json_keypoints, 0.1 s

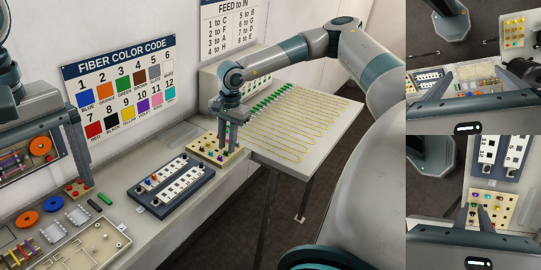R 537 -314 54, 0 0 -100, 100 2 0, 27. L 453 259 317, 0 0 -100, 0 100 0, 128. Base. Camera 98 319 627, 54 -63 -56, -76 -65 0
{"right": {"points": [537.5, -314.6, 174.0, 513.4, -314.9, 54.1, 560.9, -314.0, 53.9]}, "left": {"points": [453.2, 259.2, 436.7, 452.9, 333.1, 316.6, 453.1, 185.1, 316.8]}, "base": [0.0, 0.0, 0.000]}

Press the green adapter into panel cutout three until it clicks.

{"right": {"points": [537.7, -313.9, 168.0, 513.8, -314.3, 48.1, 561.3, -313.4, 48.0]}, "left": {"points": [453.4, 259.4, 436.5, 453.3, 333.3, 316.4, 453.5, 185.3, 316.6]}, "base": [0.0, -0.1, 0.000]}
